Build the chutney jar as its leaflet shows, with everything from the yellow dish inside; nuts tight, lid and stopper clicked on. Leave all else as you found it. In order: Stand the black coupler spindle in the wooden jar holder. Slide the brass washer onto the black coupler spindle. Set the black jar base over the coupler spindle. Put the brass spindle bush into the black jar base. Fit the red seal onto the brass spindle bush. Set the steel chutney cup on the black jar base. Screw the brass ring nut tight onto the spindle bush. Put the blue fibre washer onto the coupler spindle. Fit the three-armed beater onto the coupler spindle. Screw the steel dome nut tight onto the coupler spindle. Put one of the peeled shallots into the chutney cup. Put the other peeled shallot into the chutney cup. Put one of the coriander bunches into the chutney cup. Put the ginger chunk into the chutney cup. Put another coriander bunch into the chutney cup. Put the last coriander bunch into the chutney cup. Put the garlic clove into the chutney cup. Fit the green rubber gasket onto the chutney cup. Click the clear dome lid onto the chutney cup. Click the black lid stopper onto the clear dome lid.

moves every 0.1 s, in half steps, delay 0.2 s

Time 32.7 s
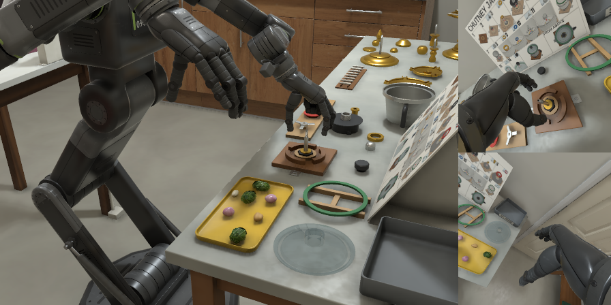C527 R488566422500600500590500457096t515488623i521606624m504606625r487607622l472604602e397552423 L546622525500600500403500526068t515495624i524411626m506411626r490460566l478461560e531585612

L568488593500518500500e494452610
L568492591499518501500
L569496592499516501500
L566500592500516500500
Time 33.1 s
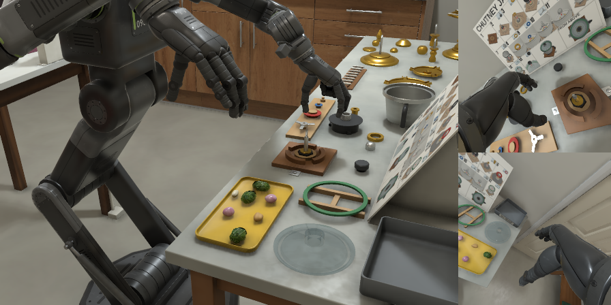C527 R488566423500600499590500457096t515488623i521606624m504606625r487607622l472604602e397552423 L557618540500600500406500535069t515495624i524411626m506411626r490460566l478461560e530579628

L565506591500516500500
L559512582499514499500
L547516564499512499500
L528516540500508500500
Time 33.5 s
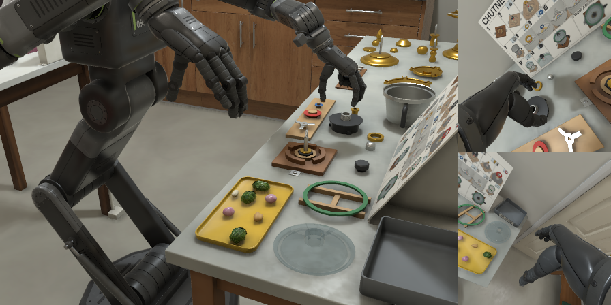C527 R488566423500600500590500457096t515488623i521606624m504606625r487607622l472604602e396552423 L572619561499600500412499547069t515495624i524411626m506411626r490460566l478461560e524569649

L513518518
L503516506
L500510500
hold
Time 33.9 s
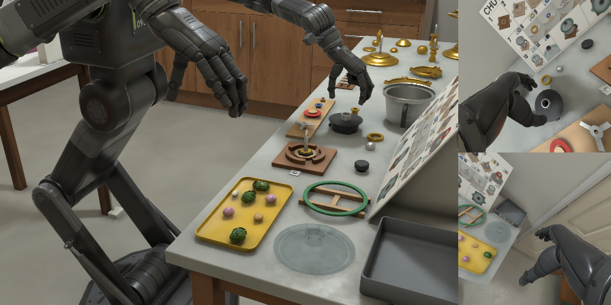C527 R488566423500600499590500457096t515488623i521606624m504606625r487607622l472604602e396552423 L577623568499600500414499551069t515495624i524411626m506411626r490460566l478461560e522568652

hold
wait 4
L499498499
hold
hold
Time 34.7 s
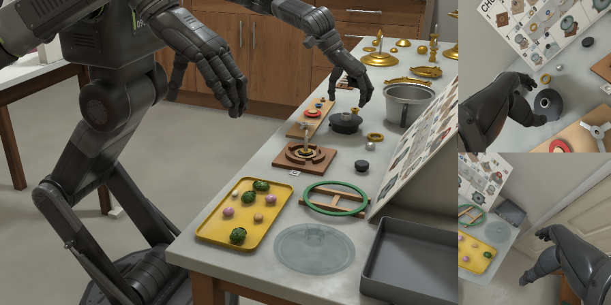C527 R488566423500600499590500457096t515488623i521606624m504606625r487607622l472604602e396552423 L577624568500600500414500551069t515495624i524411626m506411626r490460566l478461560e522568652

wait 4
L500512500t500494500i500503500m500505500
L500528500
L499542499m500505500
L499546501t500496500i500503500m500505500e499510496
